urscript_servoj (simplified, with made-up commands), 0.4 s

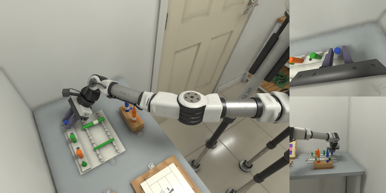R joints 44 86 101 36 130 63 -78, 732 -665 52, 70 -22 -68, -30 -95 0, 28. Torso joints 608. Base. Camera 865 -164 739, -51 -39 -76, -65 76 5
servoj([0.7609, 1.5060, 1.7647, 0.6300, 2.2687, 1.0999, -1.3594])
rq_move(189)
set_torso([0.608])
set_base([0.000, 0.000, 0.0000])

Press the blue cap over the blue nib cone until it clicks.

servoj([0.7635, 1.4989, 1.7676, 0.6261, 2.2727, 1.0941, -1.3638])
rq_move(254)
